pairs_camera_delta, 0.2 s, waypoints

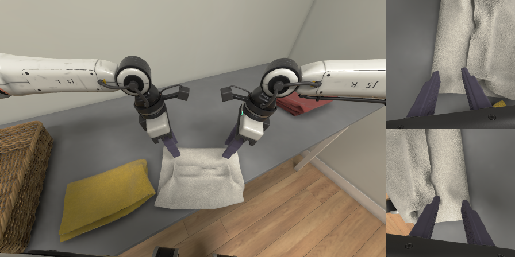R 117 67 463, -20 64 74, 30 -68 67, 42. L -62 63 466, 21 65 73, 26 69 -68, 42. Base. Head 6 46. Camera 1234, 0 -70 -72

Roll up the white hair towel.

R: position x=-2 y=-1 z=+5 rotation rx=+1.5 ry=-5.2 rz=-5.8 grip=+1 | L: position x=+2 y=-1 z=+5 rotation rx=+1.5 ry=+4.9 rz=+5.8 | base forward=+0 left=+0 turn_left=+0.0
